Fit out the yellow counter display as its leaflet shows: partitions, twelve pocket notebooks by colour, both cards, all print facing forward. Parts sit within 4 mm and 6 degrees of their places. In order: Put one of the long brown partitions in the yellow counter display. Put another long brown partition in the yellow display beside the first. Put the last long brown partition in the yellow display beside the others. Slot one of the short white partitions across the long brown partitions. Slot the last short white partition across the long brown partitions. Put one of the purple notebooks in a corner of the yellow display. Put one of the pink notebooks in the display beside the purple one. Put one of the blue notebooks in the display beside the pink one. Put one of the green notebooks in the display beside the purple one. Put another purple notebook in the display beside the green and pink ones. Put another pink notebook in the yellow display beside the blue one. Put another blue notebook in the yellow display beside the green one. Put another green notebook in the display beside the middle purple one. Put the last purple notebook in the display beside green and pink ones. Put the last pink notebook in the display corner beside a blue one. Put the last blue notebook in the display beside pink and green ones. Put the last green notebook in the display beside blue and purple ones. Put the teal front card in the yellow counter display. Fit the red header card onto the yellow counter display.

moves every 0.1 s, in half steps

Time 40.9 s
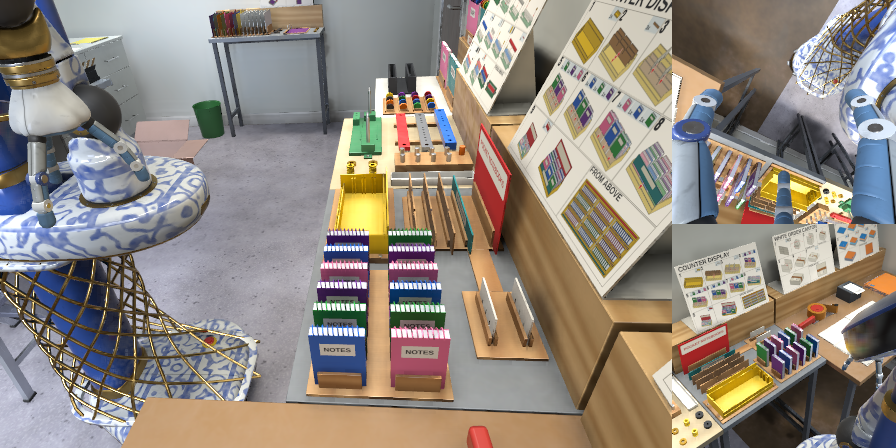C533 R404566383500600500506500600142t500418647i571541647m429541647e353479441

hold
R500494500
R500480500e500482500
R500464500e500464500
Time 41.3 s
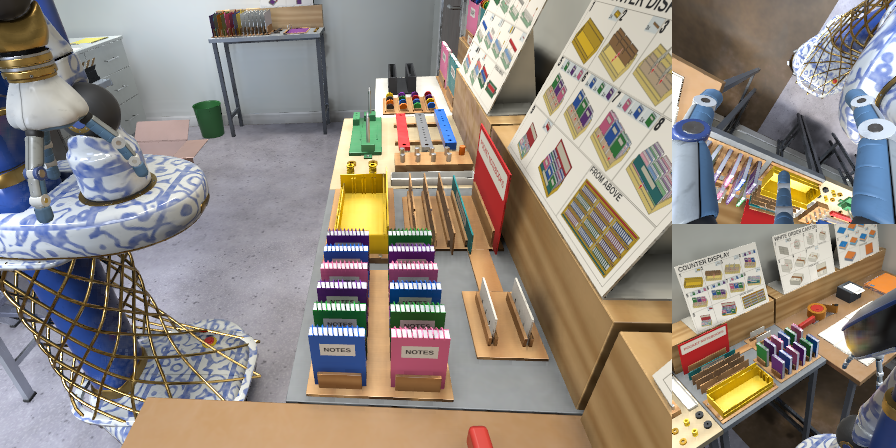C533 R404564383500600500506500600142t500418647i571541647m429541647e353478441

R500452500e500454500
R500446500e496456502
R500450500e498458501
R500460500e502458499
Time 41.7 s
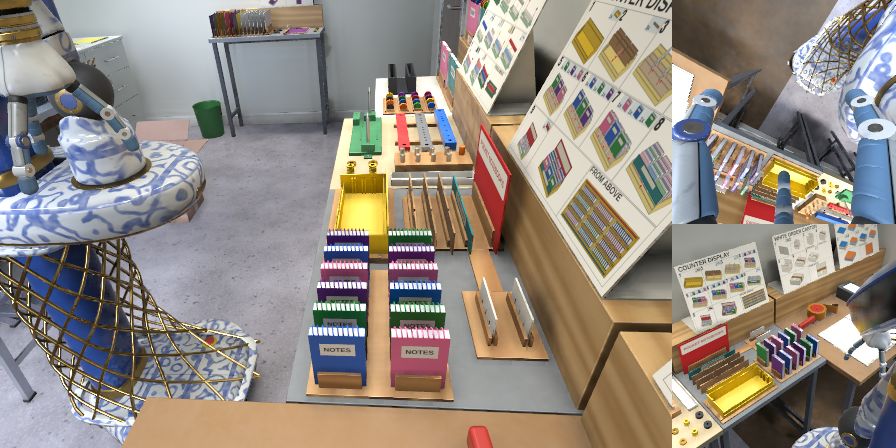C533 R404552383500600500506500600142t500418647i571541647m429541647e352468441

R500472500e506456498
R500486500e506472498
hold
hold
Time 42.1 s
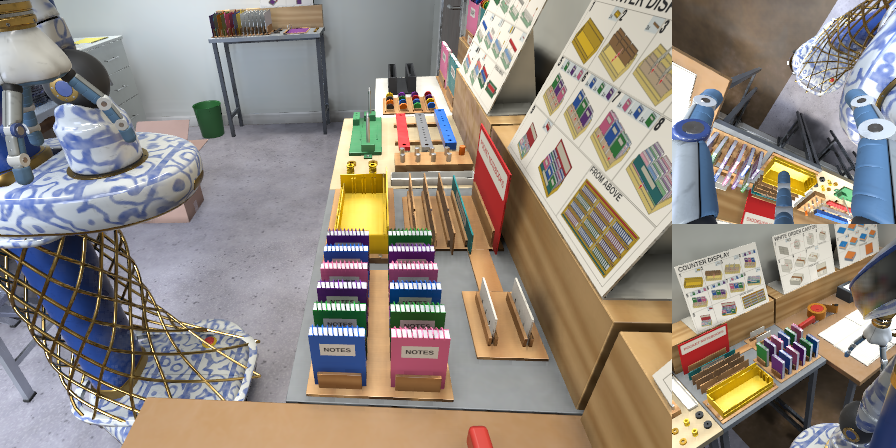C533 R404550383500600500506500600142t500418647i571541647m429541647e353462441

hold
hold
B501499500
B505493500
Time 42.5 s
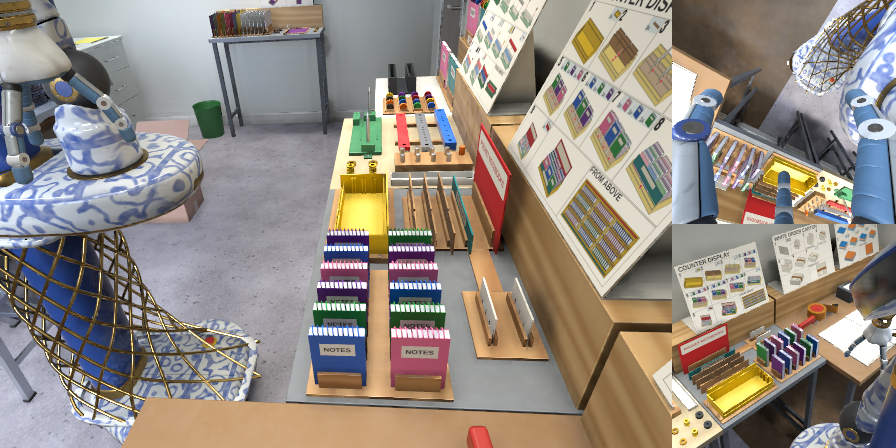C533 R404549382500600500506500600142t500418647i571541647m429541647e353463441

B513482500
B522470500
B529461500
B534456500
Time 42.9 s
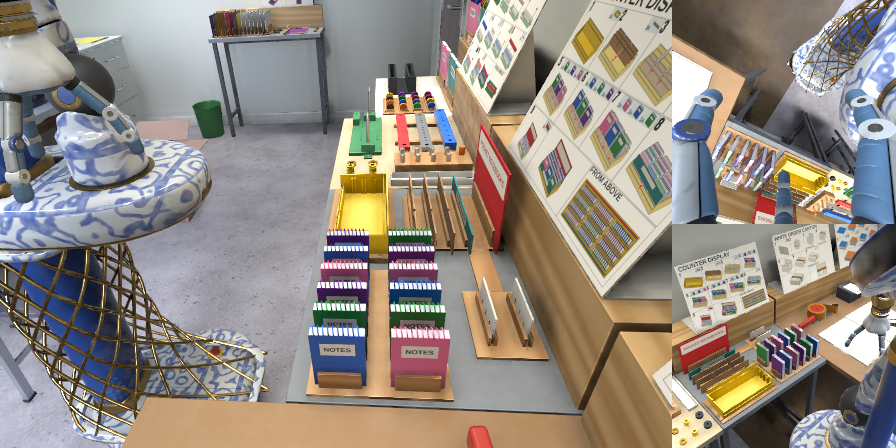C533 R412550371500600500506500600142t500418647i571541647m429541647e361463429

B536453500
B536451500
B533455500
B527463501
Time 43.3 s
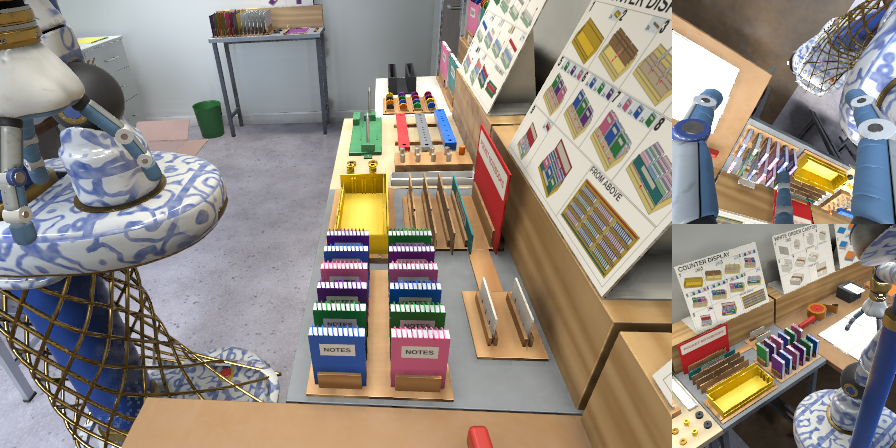C533 R426550350500600500506500600142t500418647i571541647m429541647e375463409

B520474501
B511485500
hold
hold
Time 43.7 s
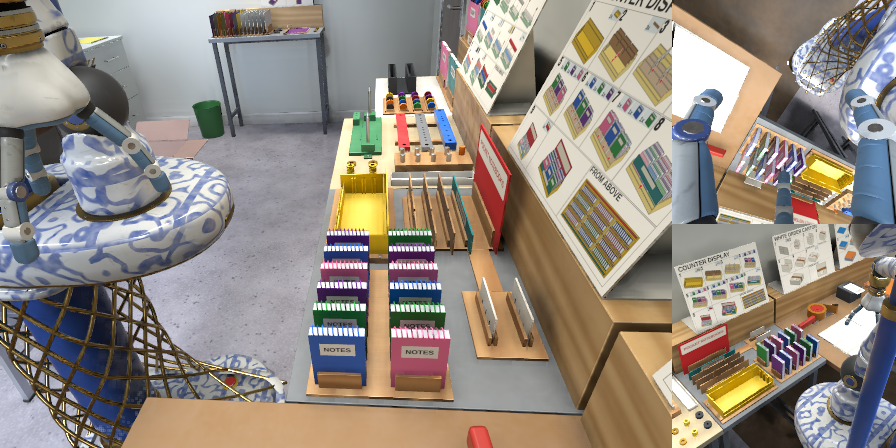C533 R431549343500600500506500600142t500418647i571541647m429541647e380463401

hold
hold
hold
hold
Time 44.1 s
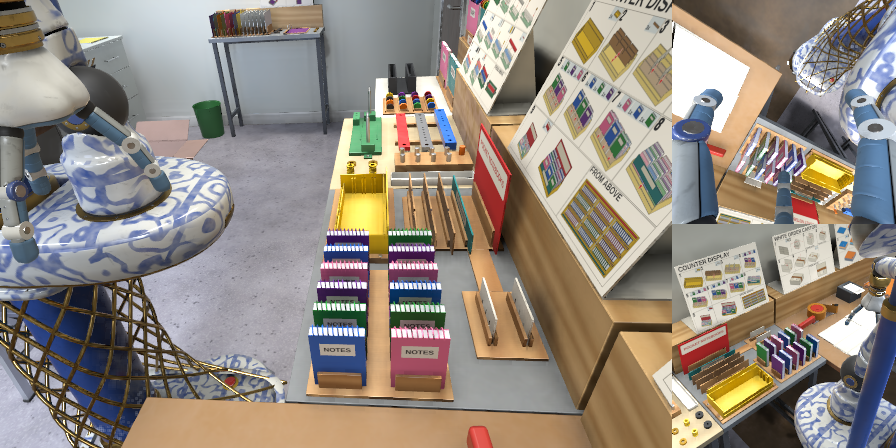C533 R431549343500600500506500600142t500418647i571541647m429541647e380463401

R521508520500512500500t500503500i497499500m503498500
R542518539500522500500t500509500i492496500m507496500
R556524553500528500500t500512500i490494500m510494500
R560526558500532500500t500510500i491494500m509495500
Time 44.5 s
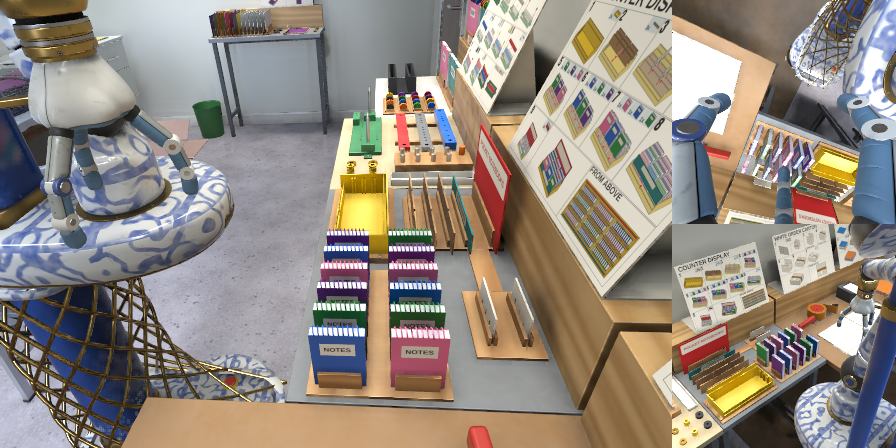C533 R439553351500600499522501598126t500429647i561536647m438535647e383462403

R561526559500534500500t500507500i491494500m509495500
R564526560502536499500t500506500i491495500m509495500
R564526560501536497500t500505500i491495500m509495500
R564526560501534497500t500506500i491495500m509495500
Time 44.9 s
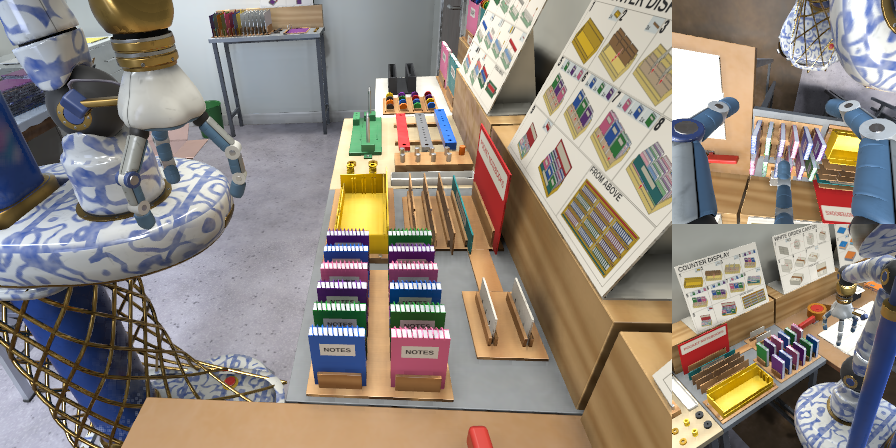C533 R453559364499600499546501589104t500437647i551529647m449529647e392460404

R562526561501534497500t500507500i491495500m509495500
R564526560502534499500t500508500i490495500m509494500
R564526560502534499500t500508500i490494500m510494500
R563526559501534497500t500508500i490494500m510494500
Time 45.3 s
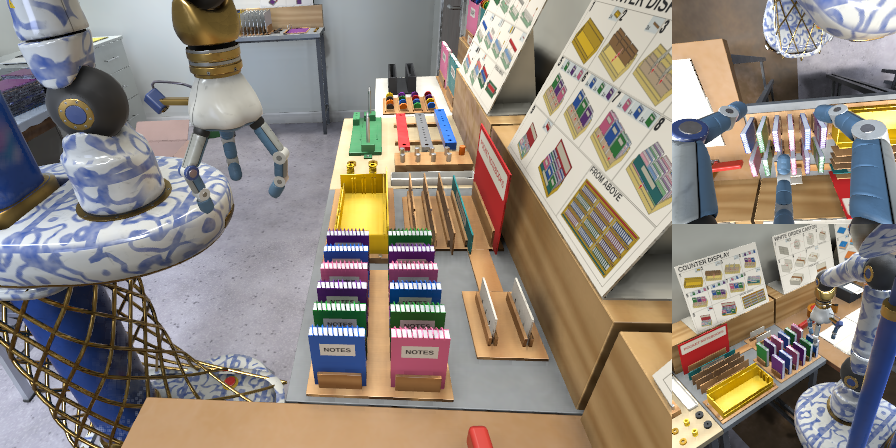C533 R466565376499600500567501575080t500447647i539523647m460523647e403460406

R563526559501534497500t500508500i490494500m511494500
R563526559499534498500t500508500i489494500m511494500
R564526560499534498500t500511499i489493499m511494499
R564526560501534497500t500512499i489493499m512493499
